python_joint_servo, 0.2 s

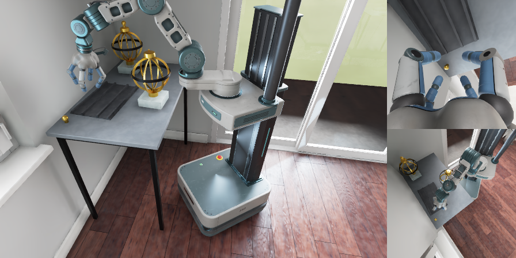R joints 27 -6 26 90 8 51 -95, 637 -283 950, 16 -16 -97, 41 91 -8, 72, tips 0 -45 157, 45 0 157, 0 45 157, -45 0 157. Torso joints 568. Base. Camera 653 804 1457, -37 -69 -62, -89 46 2
arm.servo_j([0.479, -0.101, 0.459, 1.569, 0.142, 0.897, -1.656])
arm.gripper.move(0.072)
arm.move_thumb(0.000, -0.045, 0.157)
arm.move_index(0.045, 0.000, 0.157)
arm.move_middle(0.000, 0.045, 0.157)
arm.move_ring(-0.045, 0.000, 0.157)
torso.move(0.568)
base.move(0.000, 0.000, 0.000)

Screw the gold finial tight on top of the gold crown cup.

arm.servo_j([0.469, -0.130, 0.643, 1.408, 0.143, 0.826, -1.846])
arm.gripper.move(0.071)
